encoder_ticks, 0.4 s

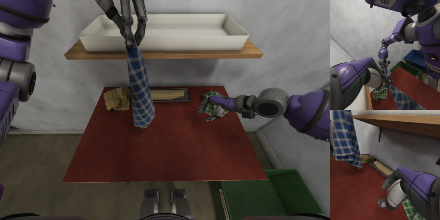R joints 74 79 -88 124 76 -26 23, 366 -177 155, -10 35 -93, 88 47 9, 30, tips 15 24 124, 21 69 125, 4 69 125, -13 70 122. L joints 89 33 -35 99 119 -101 -27, 357 72 464, -9 -17 -98, 25 95 -19, 0, tips 13 -49 123, 25 -46 124, 4 -52 127, -13 -47 122. Torso joints 522. Base. Head 0 54. Camera 97 0 568, 58 0 -81, 0 -100 0
2890,2944,1046,3463,2912,1747,2307,30,15,24,124,21,69,125,4,69,125,-13,70,122,3060,2424,1649,3174,3405,903,1740,0,13,-49,123,25,-46,124,4,-52,127,-13,-47,122,522,0,0,2048,2047,2666

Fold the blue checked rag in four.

2890,2890,1067,3381,3237,1717,2032,30,15,23,124,21,69,125,4,70,126,-13,70,122,3104,2402,1596,3128,3460,869,1658,0,17,-68,115,20,-36,120,5,-40,121,-13,-48,122,522,0,0,2048,2047,2665
